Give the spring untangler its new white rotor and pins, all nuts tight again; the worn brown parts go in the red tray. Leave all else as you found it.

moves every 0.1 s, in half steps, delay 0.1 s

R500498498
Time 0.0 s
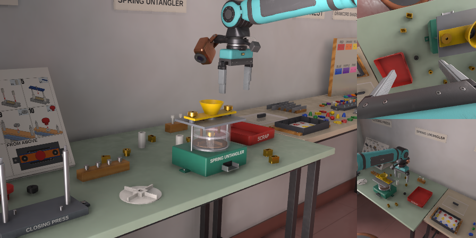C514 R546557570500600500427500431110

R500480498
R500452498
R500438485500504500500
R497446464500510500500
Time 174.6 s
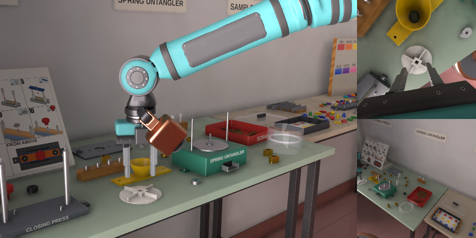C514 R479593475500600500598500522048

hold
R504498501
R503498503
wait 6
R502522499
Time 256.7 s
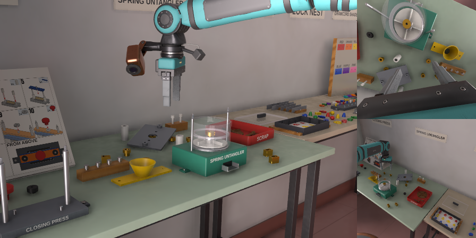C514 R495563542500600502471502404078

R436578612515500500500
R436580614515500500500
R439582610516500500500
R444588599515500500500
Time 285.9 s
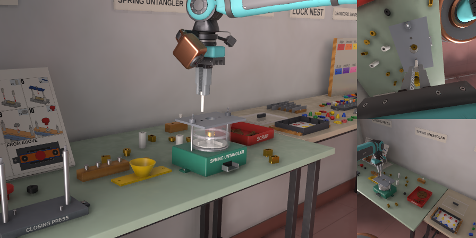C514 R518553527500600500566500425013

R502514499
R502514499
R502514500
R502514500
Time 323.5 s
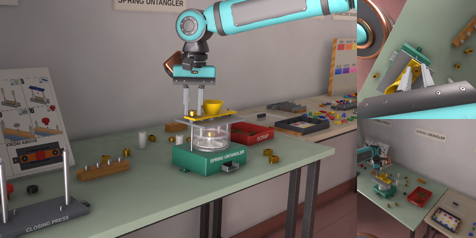C514 R511566521500600500401500510024

R502500500500662498500
R502500500500662498500
R502500500500662500500
R502500500500662500500
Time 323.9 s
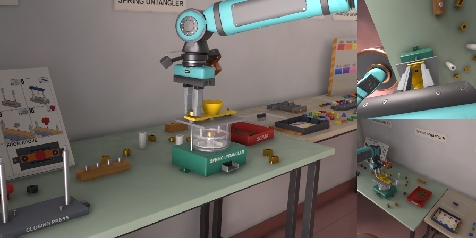C514 R511566521500600500441500581024

R502498500500654500500
R502498500500616500500
hold
R502498499500532500500
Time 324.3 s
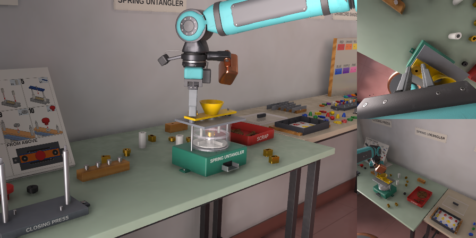C514 R511566521500600500511500599024

hold
hold
hold
hold
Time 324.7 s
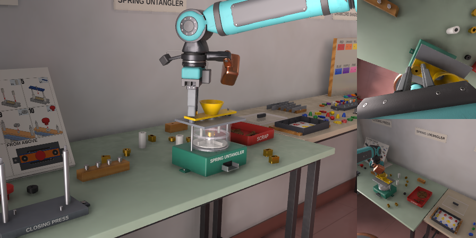C514 R511566521500600500519500598024

R502498499500456500510
R502498499500414500507
R502498500500376500500
R502498500500360500500
R502498500500354500500
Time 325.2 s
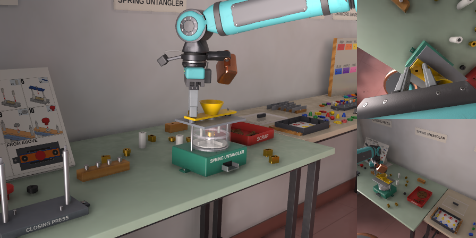C514 R511566521500600500488500599031

R502498499500352500500
R502498499500352500500
R502498499500352500500
R502498500500352500500
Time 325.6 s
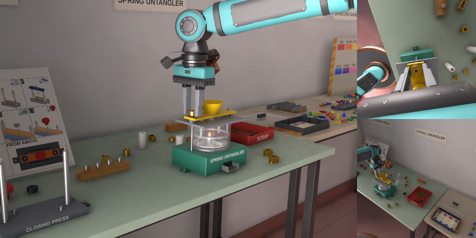C514 R511566521500600500423500564031

R502498500502352500500
R502498500500350502500
R502498499500350502500
R502498499500350502500
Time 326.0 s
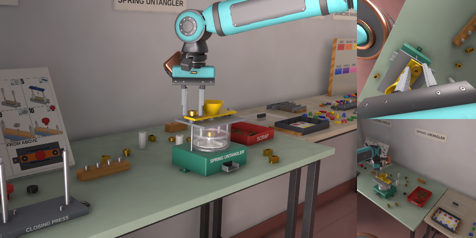C514 R511566521500600500400500492031

R502498499500352502500
R502498499500352500500
R502496500500352500500
R502498500500352500500
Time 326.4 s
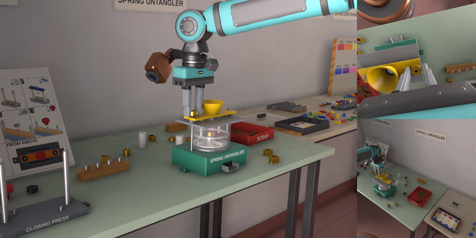C514 R511566521500600500434500425031

R502498500500352500500
R502498500500352500500
R502498499500350500500
R502496499500350500500
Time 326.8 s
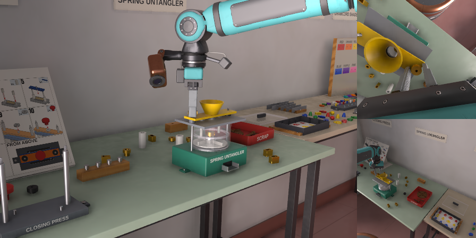C514 R511566521500600500505500400031

R502498499498350500500
R502498500498352500500
R502498500498358500500
R502498500500394500500
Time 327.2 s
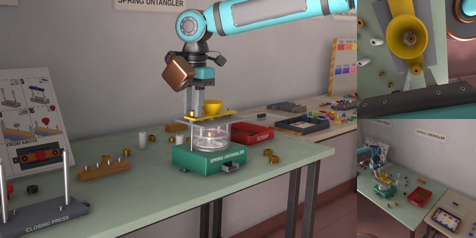C514 R511566521500600500567500425031

R502498499500444500487
R502498499500514500500
R502498499500576500500
R502498499500618500500
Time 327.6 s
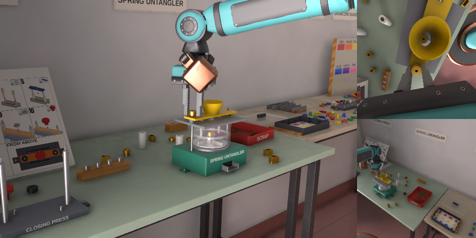C514 R511566521500600500595500467024

R502498500500638500500
R502498500500646500493
R502498500500648500504
R502498500500648500500
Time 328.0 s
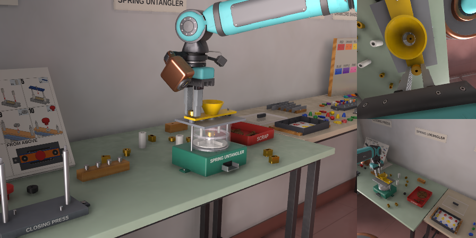C514 R511566521500600500557500418023

R502498499500648500500
R502498499500648500500
R502498499500648500500
R502498500500650500500
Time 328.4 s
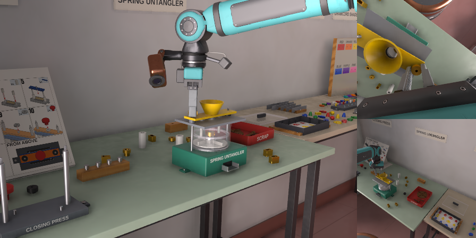C514 R511566521500600500484500401023

R502498500500650500500
R502498500500650500500
R502498500500648500500
R502498500502648500500
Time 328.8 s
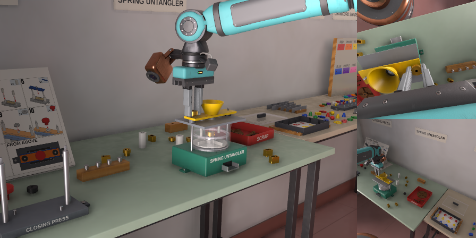C514 R511566521500600500419500441023

R502498500502648500500
R502498500500648500500
R502498500500650500500
R502496500500650500500
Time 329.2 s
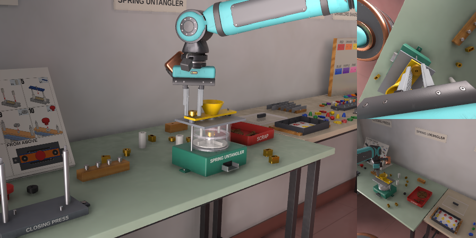C514 R511566521500600500400500504023

R502496500500650500500
R502496500500648500500
R502496500500648500500
R502496500500648500500
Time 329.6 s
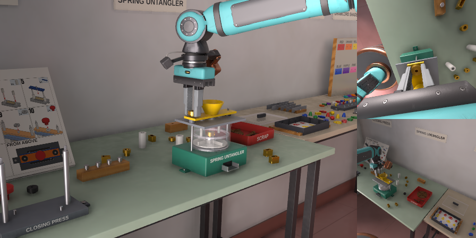C514 R511566521500600500439500579023

R502496500500642500500
R502496500500606500500
R502496500500564500500
hold
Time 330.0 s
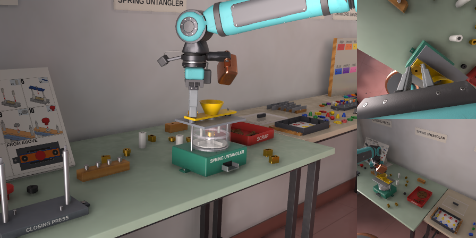C514 R511566521500600500507500600023

hold
hold
hold
R502496499500458500510
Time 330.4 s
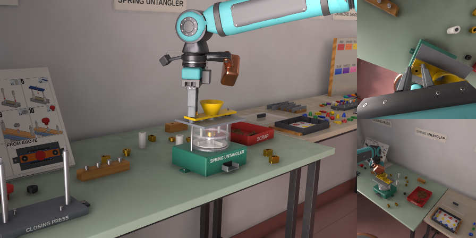C514 R511566521500600500519500598023

R502496499500414500507
R502498499500376500500
R502498499500360500500
R502498500500354500500
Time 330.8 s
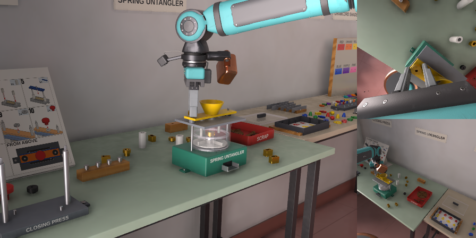C514 R511566521500600500488500599030

R502498500500352500500
R502498500502350500500
R502498499502350500500
R502498499501352502500
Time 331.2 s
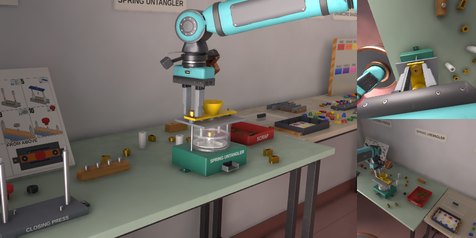C514 R511566521500600500423501564030

R502496499500352500500
R502498500500352500500
R502498500500352500500
R502498499500352502500
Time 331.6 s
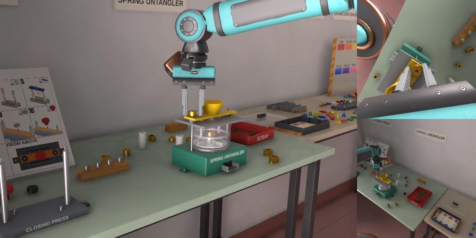C514 R511566521500600500400500492030

R502498499500350502500
R502496499500350502500
R502498500500350500500
R502498500500352500500
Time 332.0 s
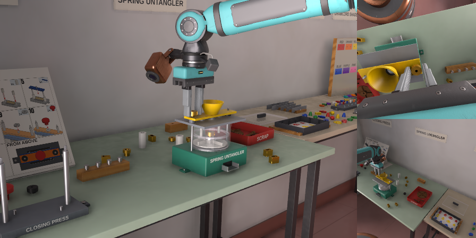C514 R511566521500600500434500425030

R502498500500352500500
R502498499500352500500
R502498499500352500500
R502498499500352500500
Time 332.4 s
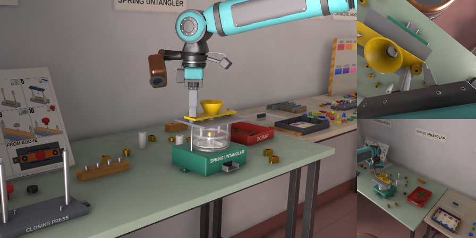C514 R511566521500600500505500400030

R502498500500352500500
R502498500500350500500
R502498500500358500500
R502498499500394498500
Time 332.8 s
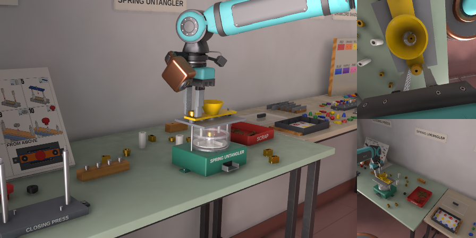C514 R511566521499600500566501425030

R502498499500444498487
R502498499500514498500
R500498500500574500500
R502498499500618500500
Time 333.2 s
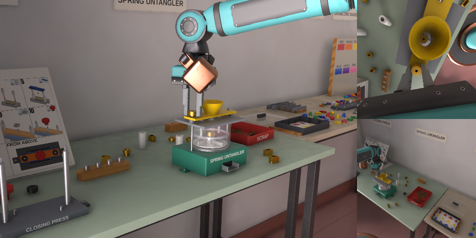C514 R511566521500600500595500469024

R502498499500638500500
R502498499500646500493
R502498500500648502504
R502498500500648502500
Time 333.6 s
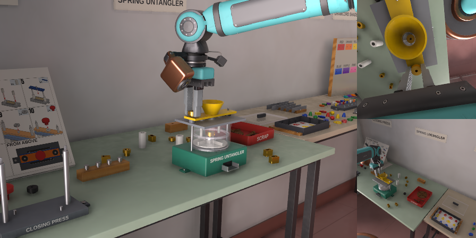C514 R511566521500600500557500418023

R502498500500648502500
R502498500500648502500
R502498500500648502500
R502498500500650500500
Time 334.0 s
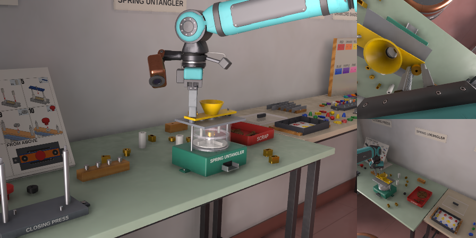C514 R511566521500600500493500400023

R502498500500650500500
R502498500500650500500
R502498500500648500500
R502498500502648500500
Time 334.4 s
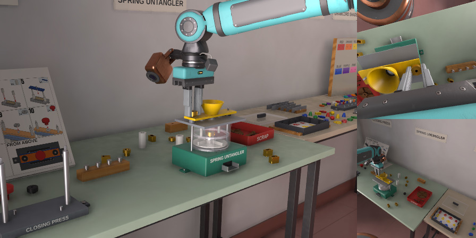C514 R511566521500600500419500441023

R502498500502648500500
R502498500500650500500
R502498500500650500500
R502498500500650500500
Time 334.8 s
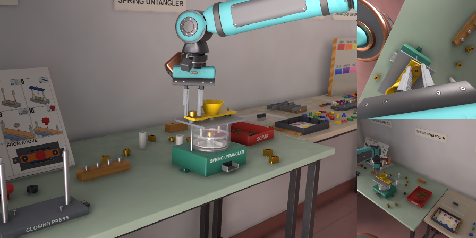C514 R511567521500600500401500514023

R502498500500648500500
R502498500500648500500
R502498500500648500500
R502498500500648500500
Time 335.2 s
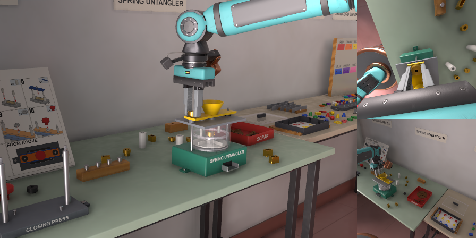C514 R511567521500600500431500573023

R502496500500642500500
R502496500500606500500
R502496499500564500500
hold
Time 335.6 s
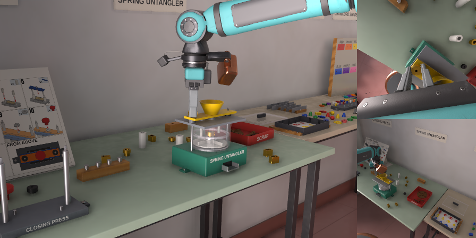C514 R511567521499600500500500600023

hold
hold
hold
R502496500500458500510
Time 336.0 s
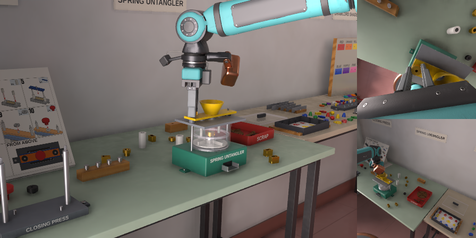C514 R511567521500600500519500598023

R502496500500416500507
R502498500500376500500
R502498500500360500500
R502498499500354500500
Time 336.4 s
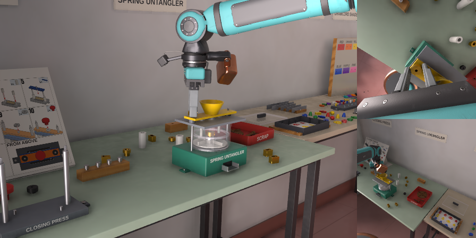C514 R511566521500600500488500599030

R502498499500352500500
R502498499502352500500
R502498499502352500500
R502498499502352500500
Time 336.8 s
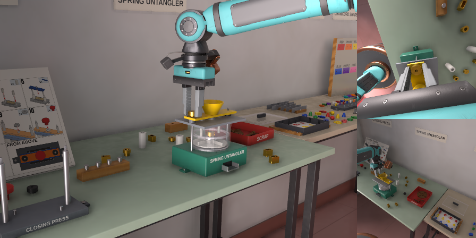C514 R511566521500600500423500564030

R502498499500350500500
R502498500500350500500
R502498500500350500500
R502498500500352502500
